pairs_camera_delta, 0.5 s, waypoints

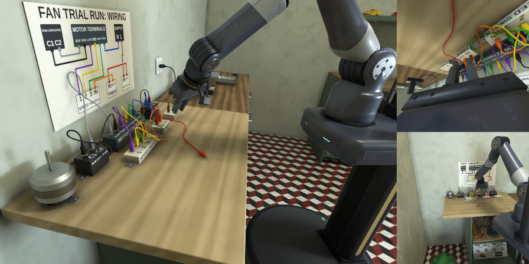R -68 -80 761, -39 55 74, -69 37 -63, 19. Base. Camera 388, 6 -89 -44

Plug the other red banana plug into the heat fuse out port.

position x=+40 y=+40 z=-32 rotation rx=-21.3 ry=+18.1 rz=-16.4
